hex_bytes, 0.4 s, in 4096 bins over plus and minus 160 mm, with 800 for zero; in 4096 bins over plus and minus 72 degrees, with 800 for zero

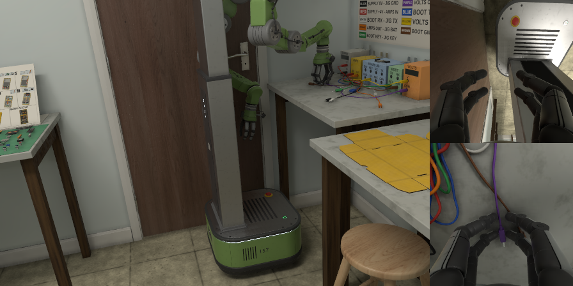R 503 439 1916, 0 100 0, -93 0 -36, 11, tips 19 -13 147, 18 14 147, -18 15 147, -18 -13 147. L 95 705 1960, -24 97 -5, 19 0 -98, 50, tips 18 33 146, 18 -33 146, -18 -33 146, -18 33 146. Base. Camera 1305, -4 35 94, 99 10 0

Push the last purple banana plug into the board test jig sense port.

7DB800814800800800FFE80085F8018007B48018008047FB80080A80580080080080080080099C800800800800800800800800800800800800800800800
